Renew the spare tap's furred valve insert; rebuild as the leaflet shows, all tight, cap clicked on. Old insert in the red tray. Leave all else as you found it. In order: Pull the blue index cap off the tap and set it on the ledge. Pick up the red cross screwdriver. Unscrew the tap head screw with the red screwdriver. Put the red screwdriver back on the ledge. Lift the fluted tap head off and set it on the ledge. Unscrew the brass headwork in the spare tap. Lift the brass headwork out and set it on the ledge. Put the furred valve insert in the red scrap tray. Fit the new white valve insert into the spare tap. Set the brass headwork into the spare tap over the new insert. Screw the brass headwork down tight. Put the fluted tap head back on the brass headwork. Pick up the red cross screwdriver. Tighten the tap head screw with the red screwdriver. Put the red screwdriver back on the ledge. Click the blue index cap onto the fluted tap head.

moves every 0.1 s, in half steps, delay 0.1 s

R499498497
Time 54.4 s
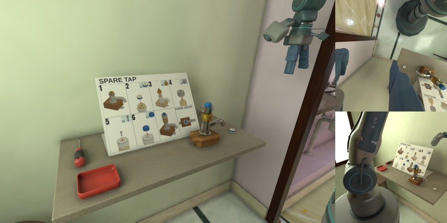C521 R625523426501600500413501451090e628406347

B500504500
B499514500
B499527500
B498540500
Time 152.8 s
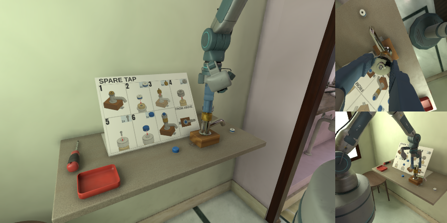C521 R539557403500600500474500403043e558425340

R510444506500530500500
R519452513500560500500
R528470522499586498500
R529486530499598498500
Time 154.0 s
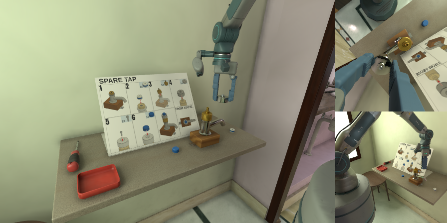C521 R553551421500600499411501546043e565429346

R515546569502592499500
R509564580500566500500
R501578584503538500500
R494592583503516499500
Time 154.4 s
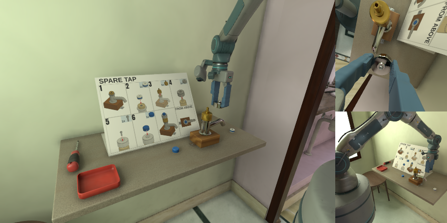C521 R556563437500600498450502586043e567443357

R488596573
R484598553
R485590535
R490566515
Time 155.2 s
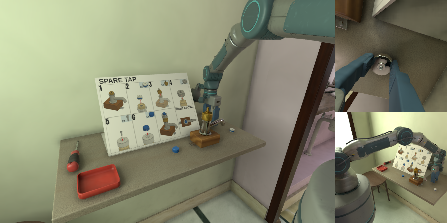C521 R553593452500600500453500588043e564480371

hold
hold
R500500496500500500511
hold
hold
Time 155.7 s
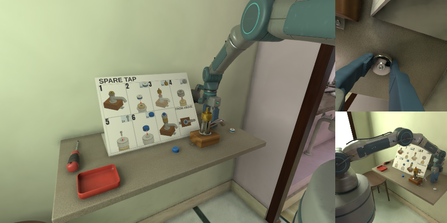C521 R553593452500600500454500589045e564481371

hold
hold
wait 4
R500496496
hold
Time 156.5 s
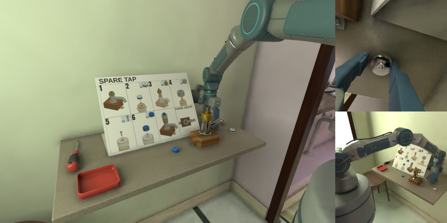C521 R553594452500600500454500589055e564481371

hold
hold
R498484499
R497468501500500500497
R498438499
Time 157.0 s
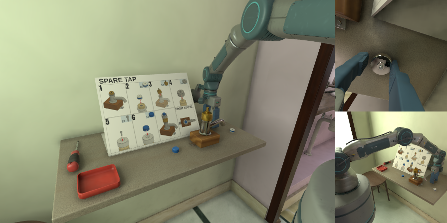C521 R553592453500600500454500589055e564480371

R503414490
R514394473
R522390453
R522392432500502500500
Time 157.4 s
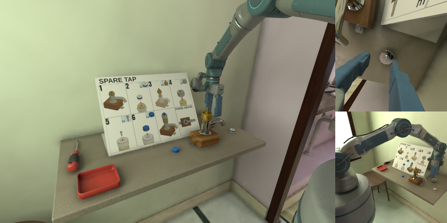C521 R554575449500600500454500589052e565467368

R516400418498508499500
R502412409498530499500
R489424405498558499500
R474440411498580499500
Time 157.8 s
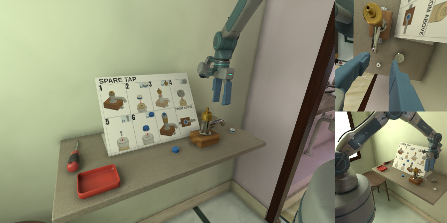C521 R557556433500600501467499594052e567441356

R464458419496594499500
R454482432496600500500
R450500443498594500500
R459520459498570500500
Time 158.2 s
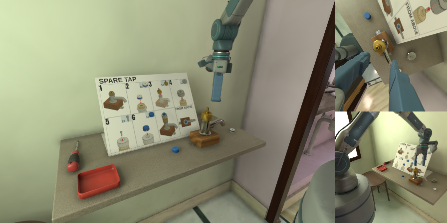C521 R549549417500600500533500595052e565427344

R474530474498544501500
R488522488498520501500
R497508495500506500500
hold
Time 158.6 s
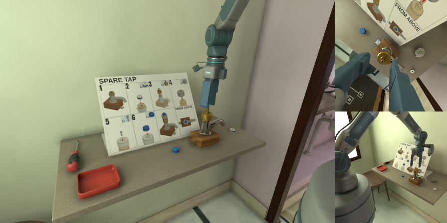C521 R544554413500600500558501582052e561427344

hold
hold
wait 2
R500506497
R502516499
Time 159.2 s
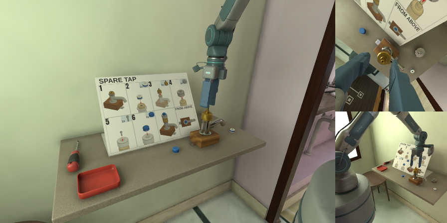C521 R544554413500600500557500582052e561427344

R500534497
R500544497
R499548496
R499538496
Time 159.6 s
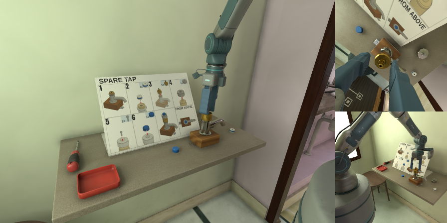C521 R544562413500600500557501582052e561431347

R498526494
R497512492
hold
hold
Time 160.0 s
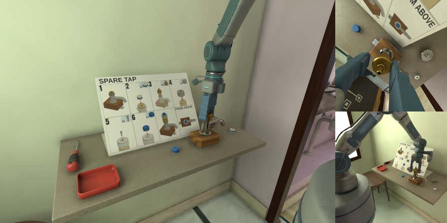C521 R544567413500600500557500582052e560434349

hold
R498498497500500500460
R498498497500500500460
R498498497500500500460
R498498497500500500460
R499498498500500500490
